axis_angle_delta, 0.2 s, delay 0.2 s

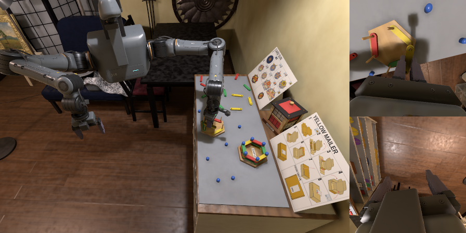R 463 -223 278, 0 0 -100, 0 -100 0, 94. L 465 425 99, 0 0 -100, 68 -73 0, 17. Base. Camera 1121 44 1011, -65 16 -75, 28 96 -4

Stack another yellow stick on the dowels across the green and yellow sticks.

right position: 0.0 0.0 0.0
left position: 0.0 0.0 -2.1; gripper: 0.0
base: 0.0 0.0 0.0
